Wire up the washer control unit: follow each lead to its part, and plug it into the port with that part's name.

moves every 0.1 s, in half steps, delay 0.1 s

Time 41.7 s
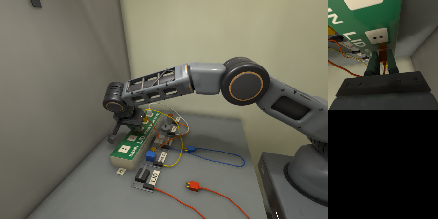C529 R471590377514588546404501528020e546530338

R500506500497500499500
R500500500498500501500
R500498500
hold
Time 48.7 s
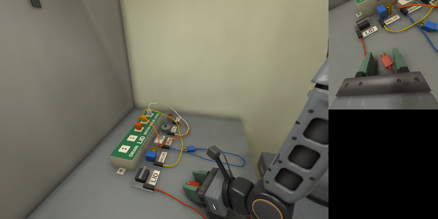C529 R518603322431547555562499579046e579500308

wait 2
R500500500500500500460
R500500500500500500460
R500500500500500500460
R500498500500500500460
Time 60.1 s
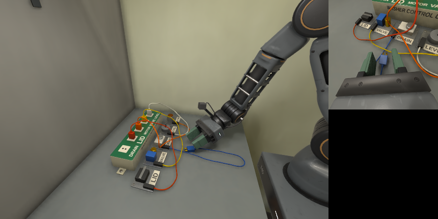C529 R524597360417547470467501594041e590497350

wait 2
R495504498
R491510496500498500500
R489516496
R492518497
R495516498
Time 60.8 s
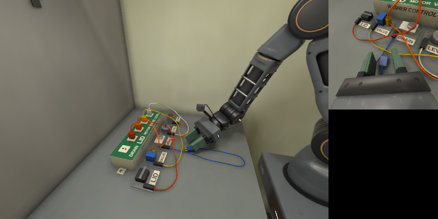C529 R522599360417547469466501594041e588498351

R497512499
hold
hold
hold
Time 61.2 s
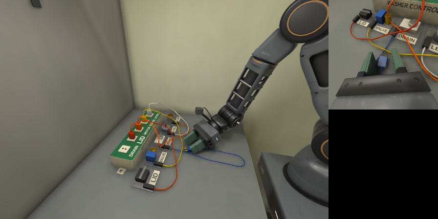C529 R522602360417547469466501594041e586499353

R502500499500498500460
hold
hold
hold
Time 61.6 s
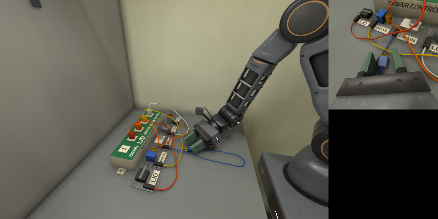C529 R522602359417547469465501594040e586499353

hold
hold
hold
hold
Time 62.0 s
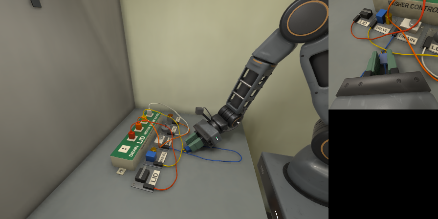C529 R522602359417547469465501594020e586499353

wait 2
R503492501
R504478500
R507448496498492496500
R504422494496482496500
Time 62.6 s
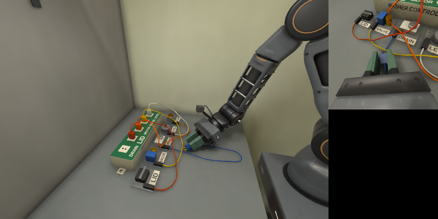C529 R523596359419548467463502593020e590497349

R484422490499464494500
R460438487505446493500
R446454487510440488500
R445464485515442486500
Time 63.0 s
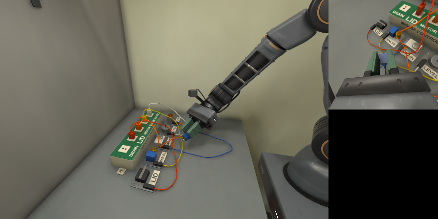C529 R516583357437554444435503576020e592495346

R444472483521444480500
R442476482527446478500
R442478482531452478500
R444478481538458478500
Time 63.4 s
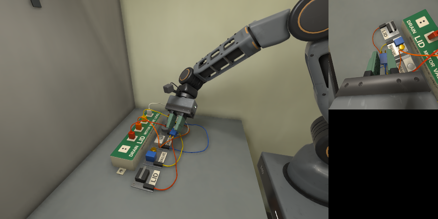C529 R504577353472572437411504545020e581499346

R444480481543464478500
R442480482547468478500
R440484483552474478500
R440486483555480479500
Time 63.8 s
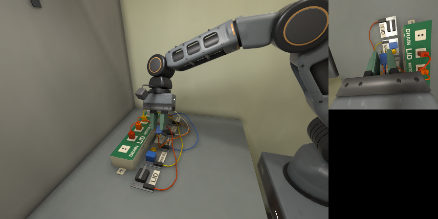C529 R491573350498593463403508524020e570505341

R441490485556486483500
R442492487560492486500
R442498491563498491500
R442502496562504494500
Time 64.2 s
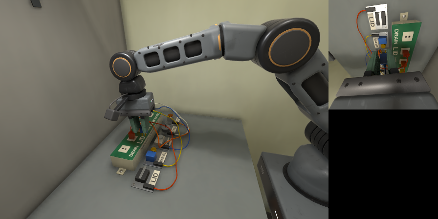C529 R480571347510599500403510521020e560511335

R442508500556506496500
R443514502551508499500
R448524504538506499500
R457534504524504499500
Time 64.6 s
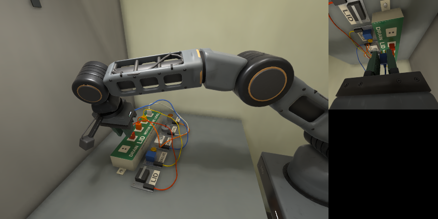C529 R467574347514590540404502528020e545530326

R470548504513502498500
R483554502
R491544500
R498522501
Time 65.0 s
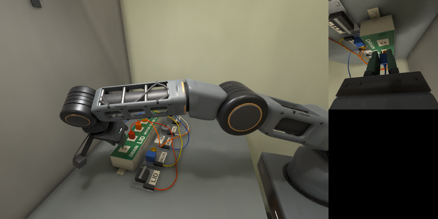C529 R462584347515588545404501529020e540542325

R500508500
hold
hold
hold
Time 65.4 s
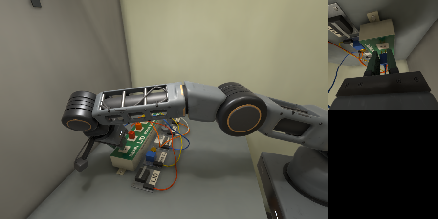C529 R462585347515588545404501529020e540542325

hold
hold
hold
R500502500
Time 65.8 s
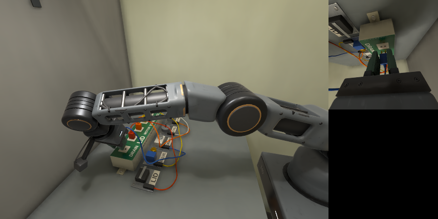C529 R462585347515588545404501529020e540542325

R500506500
R500510500
R500512500
R500510500
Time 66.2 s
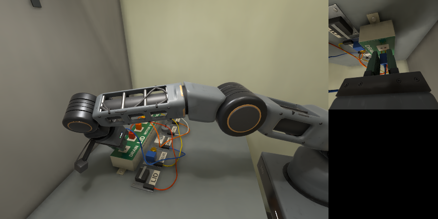C529 R462587347515588545404501529020e540542325

R500508500
R500508500
R500508500
R501510502498500501500
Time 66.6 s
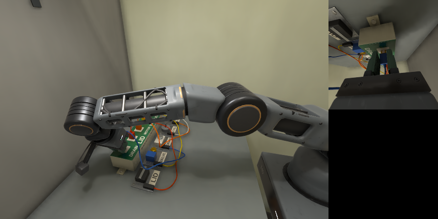C529 R462589347515588545404501529020e540542325

R501512502
R503516501
R503518501497500499500
R504522503
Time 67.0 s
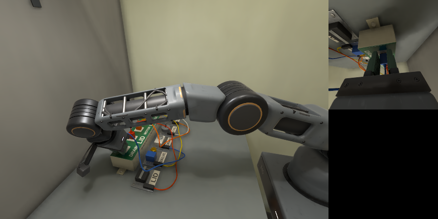C529 R462591347514589544404500529020e540541325

R504524503
R504528503496502497500
R504532503
R505534502
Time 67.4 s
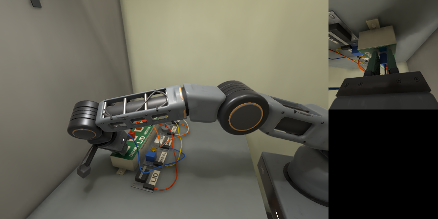C529 R462591347513588545404500529020e540541325

hold
hold
R504526503
R501516502495502498500
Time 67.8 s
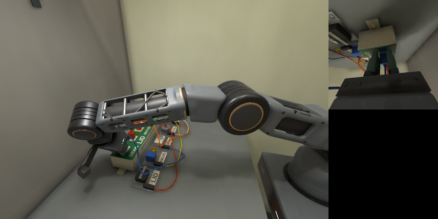C529 R462591347513588546404500528020e540541325

R501506502497502499500
R500500500
hold
R500498500500500500500
